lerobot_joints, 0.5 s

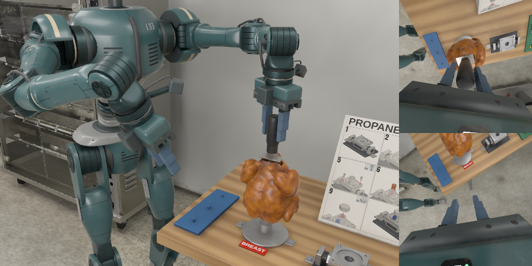R joints 80 26 -54 52 -90 99 -68, 608 -180 1130, -2 47 -88, 100 4 0, 34. L joints 95 12 -86 49 -90 98 121, 604 113 1125, 0 1 -100, 99 -11 0, 42. Torso joints 493. Base. Camera 1189 -523 1468, -75 54 -38, 58 81 1
{"right_j1.pos": 80.2, "right_j2.pos": 26.2, "right_j3.pos": -54.4, "right_j4.pos": 51.7, "right_j5.pos": -90.2, "right_j6.pos": 98.6, "right_j7.pos": -67.7, "right_grip.pos": 31, "left_j1.pos": 94.8, "left_j2.pos": 12.2, "left_j3.pos": -85.6, "left_j4.pos": 49.4, "left_j5.pos": -90.4, "left_j6.pos": 97.7, "left_j7.pos": 121.1, "left_grip.pos": 38, "t1.pos": 492.9, "forward.pos": 0.0, "left.pos": 0.0, "turn_left.pos": 0.0}

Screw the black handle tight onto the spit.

{"right_j1.pos": 80.2, "right_j2.pos": 26.2, "right_j3.pos": -54.4, "right_j4.pos": 51.7, "right_j5.pos": -90.2, "right_j6.pos": 98.6, "right_j7.pos": -67.7, "right_grip.pos": 31, "left_j1.pos": 94.8, "left_j2.pos": 12.3, "left_j3.pos": -85.7, "left_j4.pos": 49.7, "left_j5.pos": -90.4, "left_j6.pos": 97.7, "left_j7.pos": 121.9, "left_grip.pos": 3, "t1.pos": 492.9, "forward.pos": 0.0, "left.pos": 0.0, "turn_left.pos": 0.0}
